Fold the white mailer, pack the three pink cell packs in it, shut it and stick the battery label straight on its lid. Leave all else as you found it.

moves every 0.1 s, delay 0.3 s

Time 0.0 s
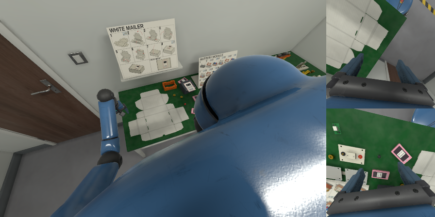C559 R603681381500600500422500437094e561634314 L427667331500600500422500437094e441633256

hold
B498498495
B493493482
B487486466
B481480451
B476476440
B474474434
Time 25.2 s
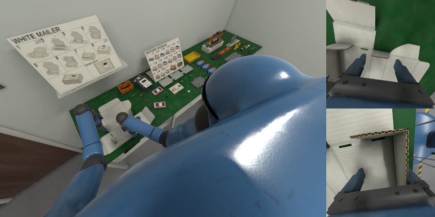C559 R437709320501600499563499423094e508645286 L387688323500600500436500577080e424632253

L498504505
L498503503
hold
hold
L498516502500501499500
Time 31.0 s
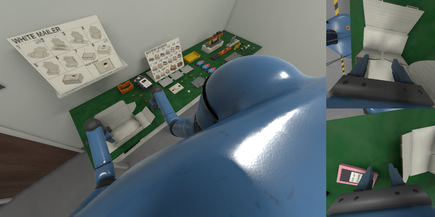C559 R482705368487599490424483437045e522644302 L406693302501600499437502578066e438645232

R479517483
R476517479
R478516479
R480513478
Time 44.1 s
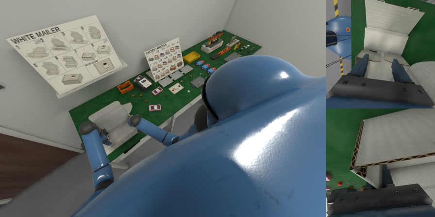C559 R437705342466585541423500436014e526649279 L401693297500600500435501576066e438645229

R502523503
R502523502
R501520502
R501514502
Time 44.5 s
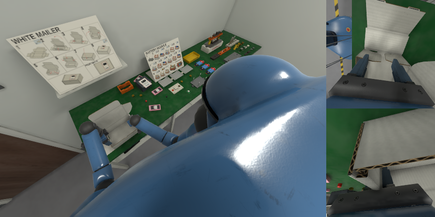C559 R436707342467586540423500436014e524649280 L401692297501600499435501576066e438646229

R501511502
hold
hold
R500511502502500501490 L502504504500500500481
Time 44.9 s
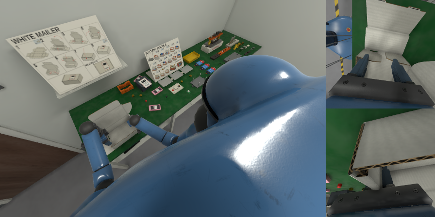C559 R437707342467586539423500436014e524649279 L401692297501600499435501576065e438645229

L504503506
L502493505
L497482500
L480480484
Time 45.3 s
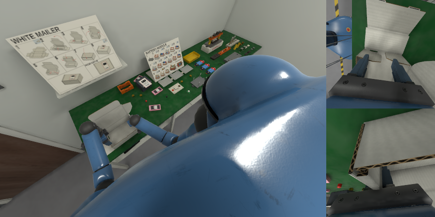C559 R437707342468586539423500436014e524649279 L402692298500600499435501576066e438645229

L465486470501498500500
L466494472501488499500
L474500481500477498500
L479504486499471497500
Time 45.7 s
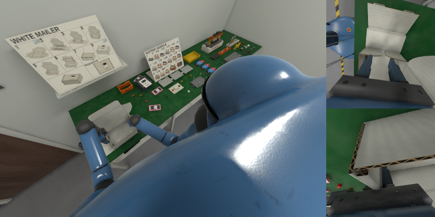C559 R437707341468586539423500436013e524649279 L399686294500600500435501576046e437645228

L481506488499469496500
L481506489499469496500
L480506489498470495500
L480507489499470496500
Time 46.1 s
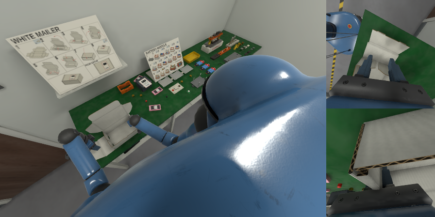C559 R437707341468586539423500436013e525649279 L387685284503600501416502554046e435646225

L480507488499470496500
L481507488499470496500
L480506490499469497500
L481507490499469497500
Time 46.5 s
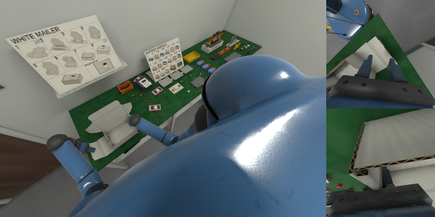C559 R437707341468586539423500436013e525649279 L379687279509600503401509510046e431645224

L482509491500470497500
L484516492500473497500
L485523493499477498500
L491534497499487499500
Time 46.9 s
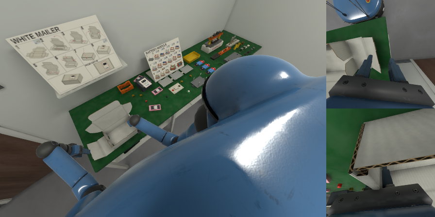C559 R437707341468586539423500436013e525649279 L371690273512599507408514464046e427644223

L497540500500496500500
L500527501
hold
L499501502
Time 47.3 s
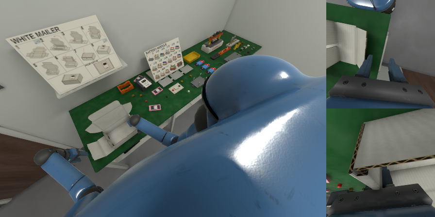C559 R437707341468586539423500436013e525649279 L365700270513599511425517436046e425644222

hold
L500501503
L506502508
L512502513500500499500
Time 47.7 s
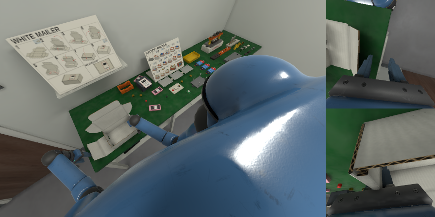C559 R437707341468586539423500436013e524649279 L365707270513599511425517436046e425644221

L516502516
L518502518
L518501517
L515497516
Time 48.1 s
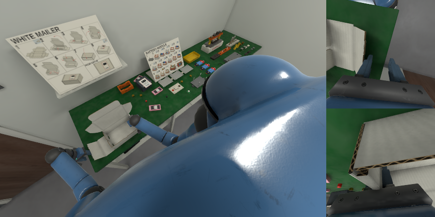C559 R437707341468586539423500436013e525649279 L369707274513598511425517436046e426644222

L512488513499500501500
L511481511
L512477512498500502500
L514477514497501503500
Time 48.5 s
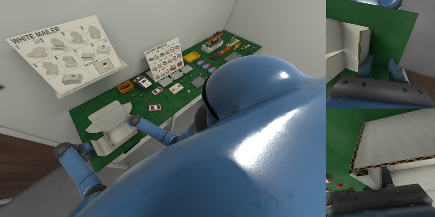C559 R437707341468586539423500436013e524649279 L376706280513599511425517436046e429645223

L517479516497501503500
L519483518497500503500
L521487519496500503500
L522491521496500504500
